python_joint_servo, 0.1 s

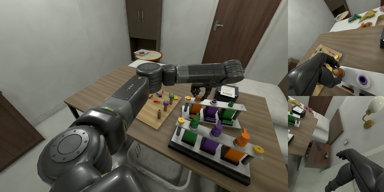R joints 14 119 15 122 107 -67 38, 365 -336 1189, 0 0 -100, 100 0 0, 96, tips 15 -12 123, 21 106 124, 4 106 125, -13 107 122, -28 104 102. L joints 91 33 -87 72 54 -108 112, 590 310 985, 0 0 -100, -19 -98 0, 27, tips 14 -25 125, 24 -67 126, 6 -67 126, -10 -40 66, -22 -39 60. Torso joints 295. Base. Head 54 37. Camera 62 69 1398, 44 65 -62, 81 -59 -3
right.servo_j([0.250, 2.074, 0.267, 2.121, 1.872, -1.165, 0.665])
right.gripper.move(0.096)
right.move_thumb(0.015, -0.012, 0.123)
right.move_index(0.021, 0.106, 0.124)
right.move_middle(0.004, 0.106, 0.125)
right.move_ring(-0.013, 0.107, 0.122)
right.move_little(-0.028, 0.104, 0.102)
left.servo_j([1.587, 0.580, -1.510, 1.262, 0.940, -1.889, 1.950])
left.gripper.move(0.027)
left.move_thumb(0.014, -0.025, 0.125)
left.move_index(0.024, -0.067, 0.126)
left.move_middle(0.006, -0.067, 0.126)
left.move_ring(-0.010, -0.040, 0.066)
left.move_little(-0.022, -0.039, 0.060)
torso.move(0.295)
base.move(0.000, 0.000, 0.000)
head.move(0.942, 0.647)

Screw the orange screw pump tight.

right.servo_j([0.253, 2.076, 0.270, 2.118, 1.877, -1.169, 0.663])
left.servo_j([1.611, 0.709, -1.548, 1.447, 0.932, -1.688, 1.691])
left.gripper.move(0.012)
left.move_thumb(0.015, -0.030, 0.123)
left.move_index(0.023, -0.063, 0.125)
left.move_middle(0.006, -0.063, 0.124)
left.move_ring(-0.010, -0.040, 0.065)
left.move_little(-0.021, -0.039, 0.059)
torso.move(0.294)
base.move(0.000, 0.000, 0.001)
